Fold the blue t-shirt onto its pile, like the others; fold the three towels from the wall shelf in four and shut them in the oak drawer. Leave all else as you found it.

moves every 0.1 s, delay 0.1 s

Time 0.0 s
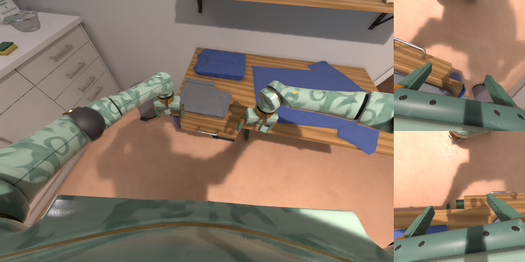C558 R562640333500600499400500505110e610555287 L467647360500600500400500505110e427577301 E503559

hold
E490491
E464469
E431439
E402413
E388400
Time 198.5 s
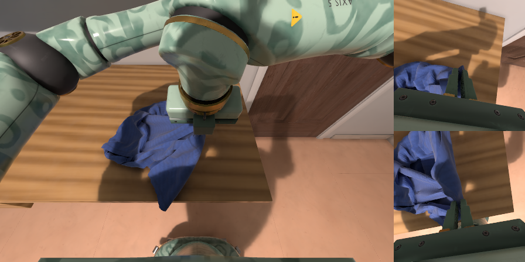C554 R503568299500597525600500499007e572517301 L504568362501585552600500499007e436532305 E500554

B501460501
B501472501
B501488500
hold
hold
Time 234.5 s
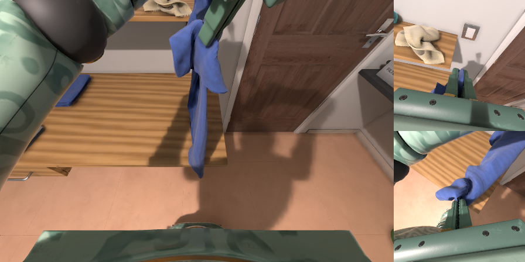C554 R504525310462585537569500572004e594500291 L509523402500545589600500500007e458518304 E500554

R500477500e500478494 L500477500e510478491
R500480500e500480495 L500480500e509479492
R500481500e500481496 L500481500e510480492
R500481500e500481496 L500482500500500500500e510481492
R500484500e501483497 L500484500e508482493
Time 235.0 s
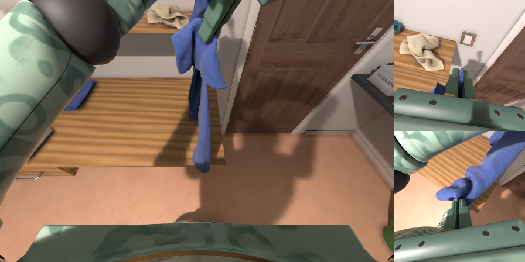C554 R504525314462585537569500572004e594500293 L509524406500545589600500500007e463518304 E500554

R500489500e501487498 L500489500e506487495
R500494500 L499495500500500500500
R500499500499500500500 L500499500
hold
hold
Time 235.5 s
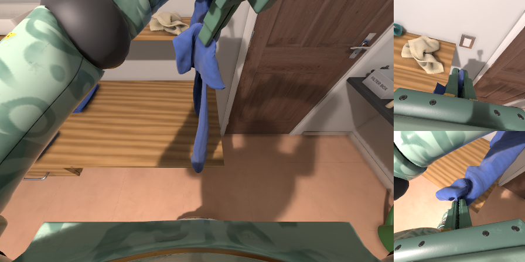C554 R504527317462585536570500572004e594502294 L509527409500545589600500500007e466519304 E500554

hold
hold
hold
hold
hold
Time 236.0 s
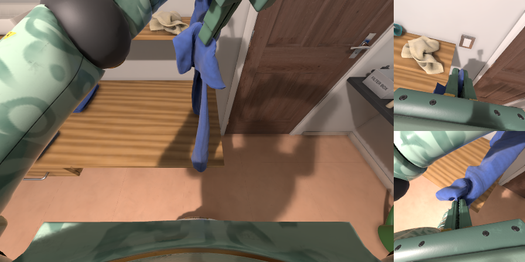C554 R504527316462585536570500572004e594502294 L509526409500545589600500500007e466519304 E500554

hold
hold
hold
hold
hold
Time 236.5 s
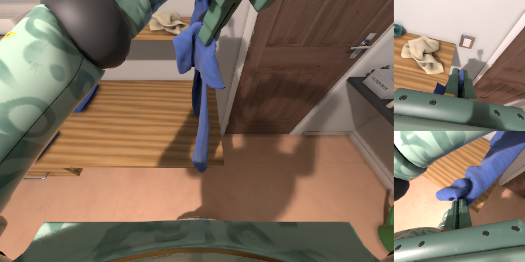C554 R504527316462585536569500572004e594502294 L509526409500545589600500500007e466519304 E500554

hold
hold
hold
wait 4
R495484494 L494484496
R491469489 L487470492
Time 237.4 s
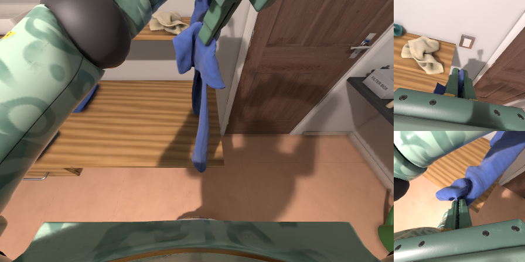C554 R504527316462585536570500572004e594502294 L509526409500545589600500500007e466519304 E500554

R489463487 L483463490
R489464487 L484463490
R491465488 L486464491
R490466489501500500500 L484466491
R480475491 L477476492
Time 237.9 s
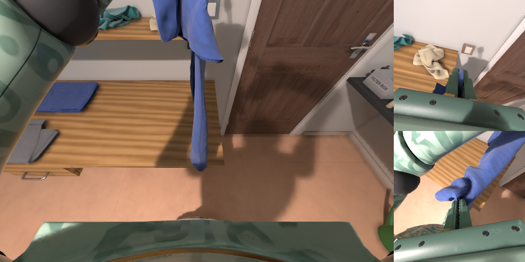C554 R499509311463585536570500572004e586490290 L501508404500545589600500500007e458510304 E500554

R470486493 L468486494
R466491496 L464491497500500500500e463496503
R466491496 L464492497
R468491495 L466491495
R468491494 L467491494
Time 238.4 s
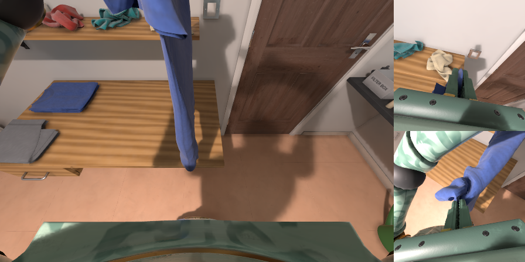C554 R485501308463585537570499572004e571483287 L485500401500545589600500500007e441507304 E500554

R467491495 L466491495
R469492496 L467492496
R481495497 L480495498
hold
hold
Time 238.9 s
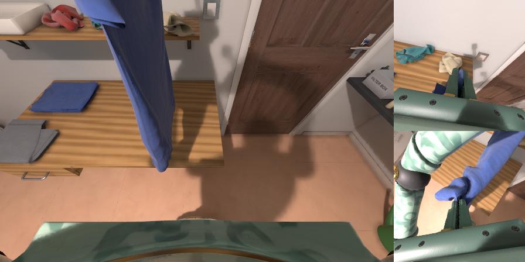C554 R469497306463585537570499572004e556479285 L469496399500545589600500500007e428507304 E500554

R503499499
hold
L498499499
R499499499 L498499499
R499499499 L499499499
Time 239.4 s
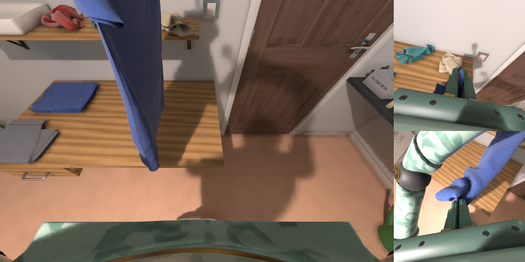C554 R469497306463585537570499572004e556479285 L469496399500545589600500500007e428507304 E500554

R500499498
L499499499
R500499499
hold
hold
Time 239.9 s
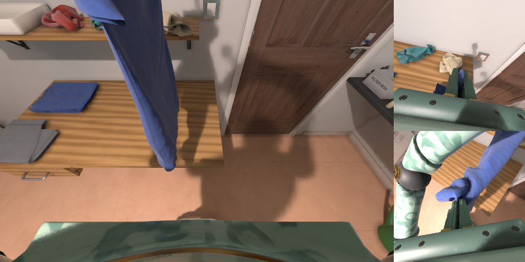C554 R469497306463585537570499572004e555479285 L468496399500545589600500500007e427507304 E500554

hold
hold
hold
hold
hold
